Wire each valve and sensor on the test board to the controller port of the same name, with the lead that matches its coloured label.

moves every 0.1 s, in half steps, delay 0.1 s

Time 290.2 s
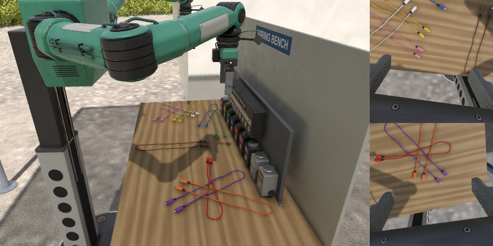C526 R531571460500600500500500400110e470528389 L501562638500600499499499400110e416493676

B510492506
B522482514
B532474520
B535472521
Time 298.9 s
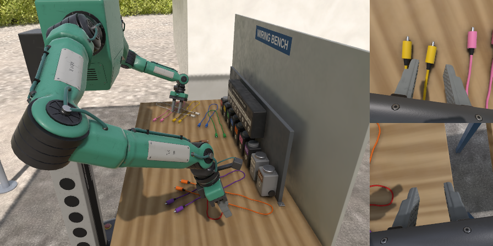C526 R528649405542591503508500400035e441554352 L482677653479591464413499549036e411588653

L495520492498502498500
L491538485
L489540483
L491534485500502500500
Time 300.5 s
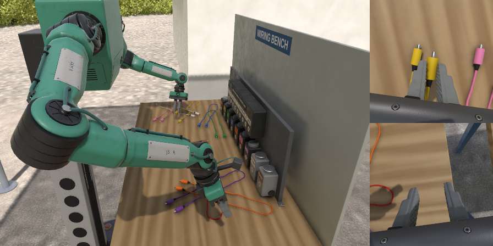C526 R528649405542591503508500400035e441554352 L485672648487591460405501532015e407587654

L536398497498456500500
L542402495498452500500e489478511
L551420494498444500500
L557444494500438500500
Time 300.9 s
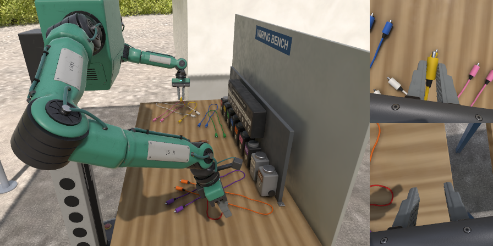C526 R528649405542591503508500400035e441554352 L493650647501591458400501499015e402579658

L559470494500434500500
L559492492500434500500
L561512494500434500500
L561526494500434500500
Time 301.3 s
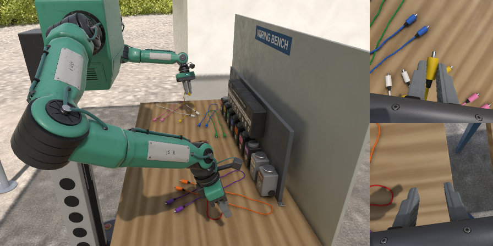C526 R528649405542591503508500400035e441554352 L506643646520590462412500453015e403582656

L559538494500434498500
L557548492500434498500
L557554494500436500500
L559560494500434500500
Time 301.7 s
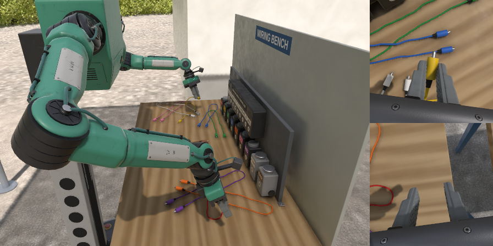C526 R528649405542591503508500400035e441554352 L519651645536590476445500417015e407592649

L561562494502436500500
L561564494502440500500
L558556496502452500500
L554548498500466500500
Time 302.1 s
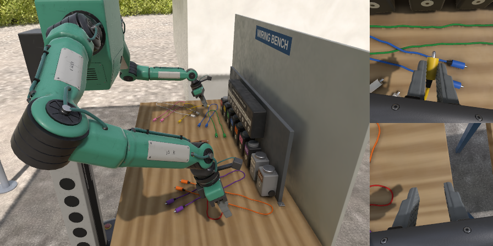C526 R528649405542591503508500400035e441554352 L533664644543590494489499401015e417605637

L552542502500480500500
L550538504500488500500
L546532503
L538526503
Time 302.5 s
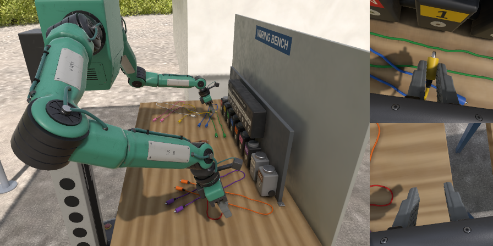C526 R528649405542591503508500400035e441554352 L545674644543590502507499400015e431610628

L522512502
hold
hold
hold
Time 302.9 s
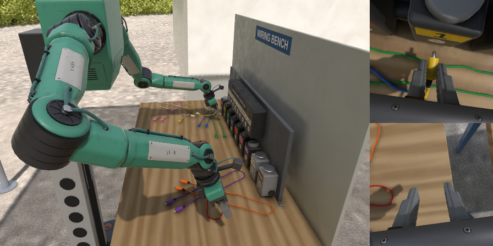C526 R528649405542591503508500400035e441554352 L551678644543590502507499400015e437610625

hold
hold
L508500501
L516500501500498500500
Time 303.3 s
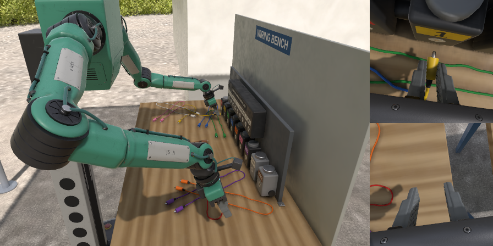C526 R528649405542591503508500400035e441554352 L551678644543590502507499400015e437610625

L518500501
L516498501
L514498501
L518496501
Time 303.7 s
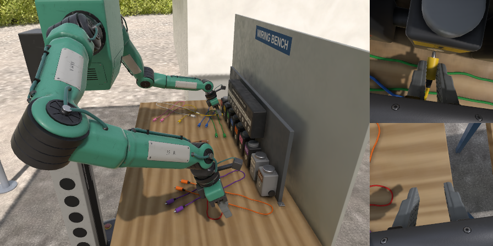C526 R528649405542591503508500400035e441554352 L554678644543590503508499400015e442609624

L528494504
L540494505
L536494507
L528494506
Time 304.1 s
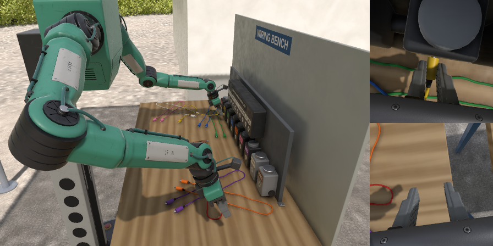C526 R528649405542591503508500400035e441554352 L557678644541591502508499400015e447608623

L522494506
L514496505
L504498504
L498498502
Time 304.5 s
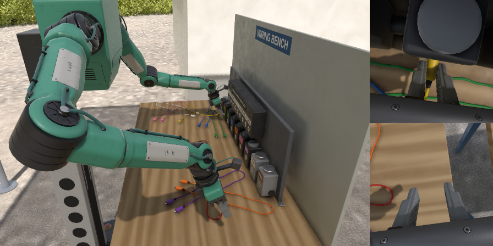C526 R528649405542591503508500400035e441554353 L557678644540592502507499400015e447608623

L496498502
hold
hold
L498498500500500498521
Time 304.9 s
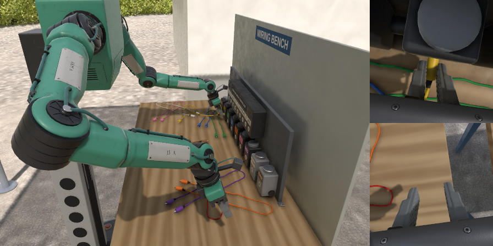C526 R529649405542591503508500400035e441554352 L557678644542591503508499400015e445609624

hold
hold
L498498502
L490488501
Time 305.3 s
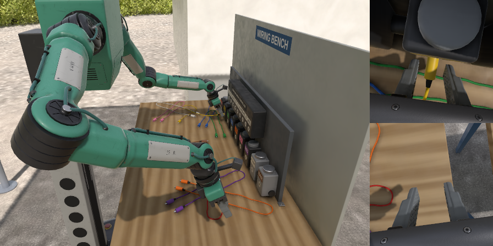C526 R528649405542591503508500400035e441554352 L557678644543590503508499400036e444609624

L476470500
L458452499
L442440496
L426442495e422504527
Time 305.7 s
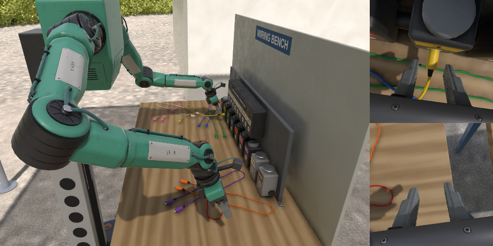C526 R528649405542591503508500400035e441554352 L552673644543590503508499400036e437609627

L416454494
L410468494
L406474493500500500500
L406480493
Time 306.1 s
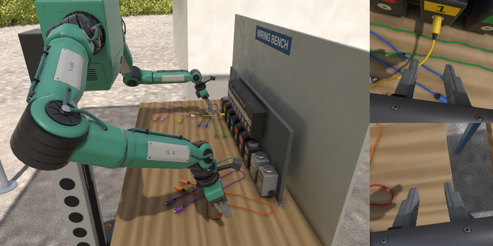C526 R528649405542591503508500400035e441554352 L535662643543590503508500400036e419609633

L408482494
L420484494
L436486493
L460492497
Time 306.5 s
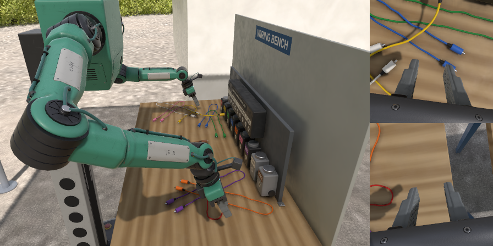C526 R528649405542591503508500400035e441554352 L516658641543590503508500400036e399605636

L482496501
hold
hold
hold
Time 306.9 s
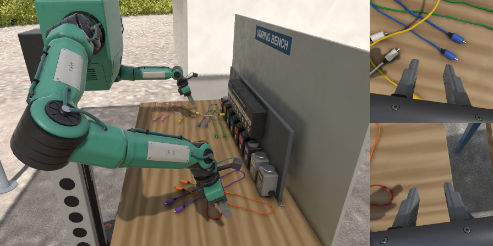C526 R528649405542591503508500400035e441554352 L511657641543590503508500400036e394604637

B503503500
B512512499
B521524499
B527531499
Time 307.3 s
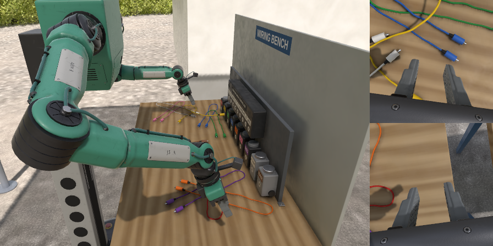C526 R529649406542591504508500400035e443554355 L512656642543590503508500400036e396604639

B525529499
B518520499
hold
hold
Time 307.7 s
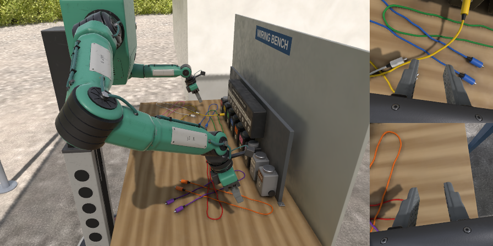C526 R541649421542591503508499400035e452554367 L524659657542591502508499400036e406604651

hold
R496500496
hold
hold
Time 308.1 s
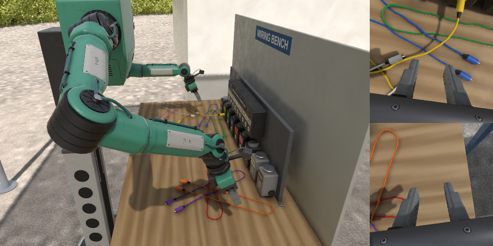C526 R538649417542591503508500400035e451554366 L521656653543590503507500400036e406604651

R502496506500502500500
hold
R492498495
hold
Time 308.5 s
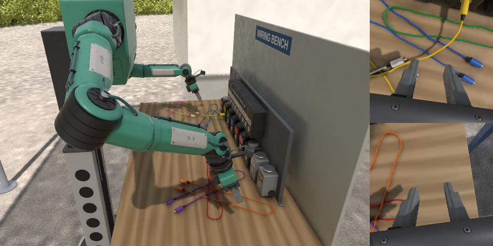C526 R540649420542591503507500400035e452554367 L523657655543590503507499400036e406604651

R496500506500494500500
R486504523500472500500
R473508538500450500500
R463512546500440500500
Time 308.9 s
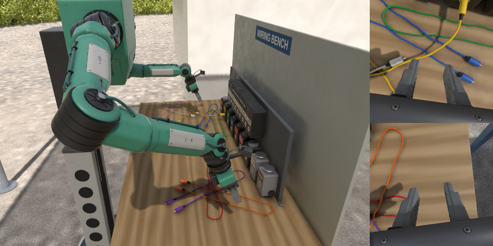C526 R538649421542591507516500401035e451554366 L523657655543590503507500400036e406604651

R461512549500436500500
R461512549500436500500
R463514550500436500500
R463514550500434500500
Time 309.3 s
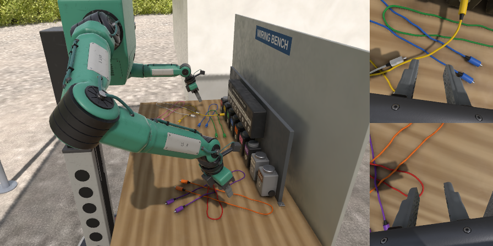C526 R530652431534591524559500419035e451552366 L522657655543590503507500400036e406604651

R463512548500434500500
R461514547500434500500
R461514547500434500500
R461512547500436500500
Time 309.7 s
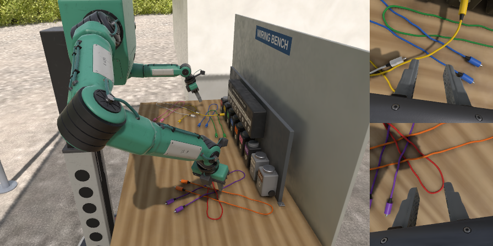C526 R522656442519591538590500456035e454555368 L523657655543590503507500400036e406604651

R463512548500436500500
R463514548500434500500
R461514547500434500500
R461512547500436500500e536532524
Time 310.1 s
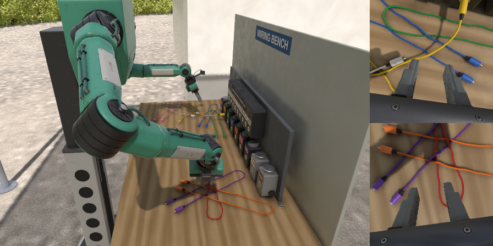C526 R514659452499591542600500504035e459561371 L522657655543590503507500400036e406604651

R461512547500436500500e542532529
R463512548500434500500
R463514548500434500500
R463516546500436500500
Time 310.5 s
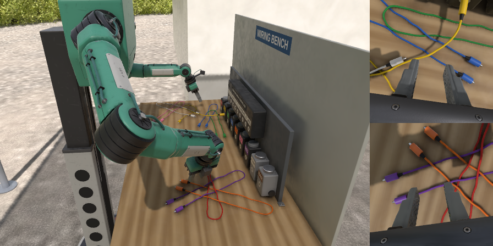C526 R506662462479591537586499551035e467569377 L522657655543590503507500400036e406604651

R463524546498438500500
R467540542498442500500
R472552534500454500500
R483552517500474500500
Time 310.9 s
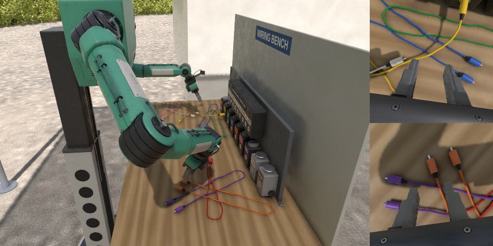C526 R499668472465591523554500584035e476578386 L522657655543590503507500400036e406604651

R492544505
R496524498
R498506498500500500500
R500498498
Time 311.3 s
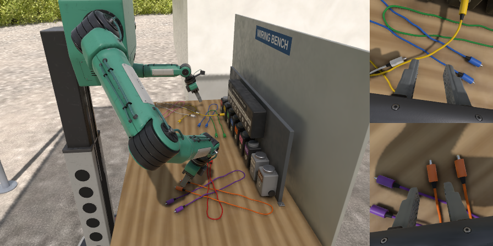C526 R497677475462591519544500590035e478584392 L522657655543590503507500400036e406604651

hold
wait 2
R498498500
R498498502
hold
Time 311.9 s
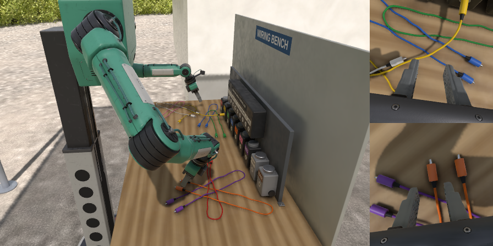C526 R497677475462591518544500590035e479584392 L522657655543590503507500400036e406604651

hold
R487520507
R479540515500502500500
R477542515
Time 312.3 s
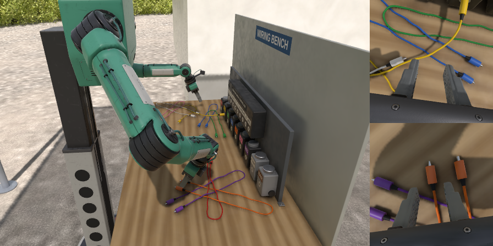C526 R495680476462591518544500590035e479585393 L522657655543590503507500400036e406604651

R481534509
R484530507
R488526505500500498464
R492514503
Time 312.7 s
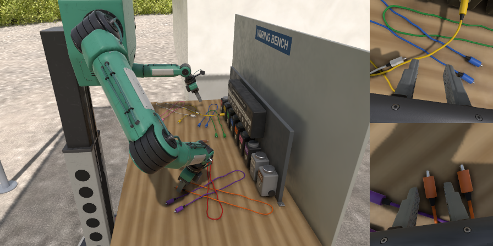C526 R492688479462591519545500590035e478589396 L522657655543590503507500400036e406604651

hold
hold
R498494500500502500500
R502466504500510500500e505482488
